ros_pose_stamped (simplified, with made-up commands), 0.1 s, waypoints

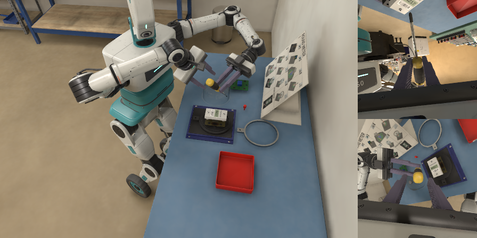R 411 -23 328, 16 58 -80, -18 -78 -60, 56. L 430 45 242, -22 -91 -35, 97 -23 0, 26. Base. Camera 852 -764 1057, -42 52 -75, 81 59 -5
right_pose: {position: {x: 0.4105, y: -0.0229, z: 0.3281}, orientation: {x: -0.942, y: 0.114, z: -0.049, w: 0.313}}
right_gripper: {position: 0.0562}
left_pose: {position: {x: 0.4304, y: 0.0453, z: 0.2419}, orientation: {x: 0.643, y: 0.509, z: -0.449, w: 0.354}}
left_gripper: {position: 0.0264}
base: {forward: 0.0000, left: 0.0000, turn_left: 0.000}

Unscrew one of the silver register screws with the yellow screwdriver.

right_pose: {position: {x: 0.4193, y: -0.0100, z: 0.3077}, orientation: {x: -0.943, y: 0.109, z: -0.048, w: 0.311}}
left_pose: {position: {x: 0.4303, y: 0.0453, z: 0.2419}, orientation: {x: 0.642, y: 0.510, z: -0.449, w: 0.356}}
left_gripper: {position: 0.0000}
